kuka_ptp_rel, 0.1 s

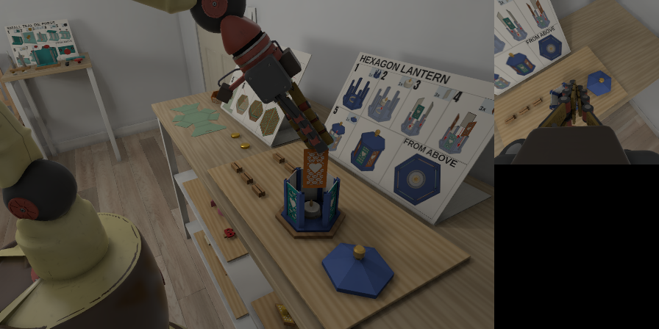R joints 34 -17 24 105 -2 35 5, 487 -311 224, 44 -32 -84, -61 -80 -1, 1. Torso joints 32. Camera 131 -685 496, 42 75 -52, 85 -53 -8

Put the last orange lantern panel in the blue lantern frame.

PTP_REL {A1 0.03, A2 0.00, A3 0.07, A4 0.06, A5 0.02, A6 -0.14, A7 -0.03}
GRIP(0.0)
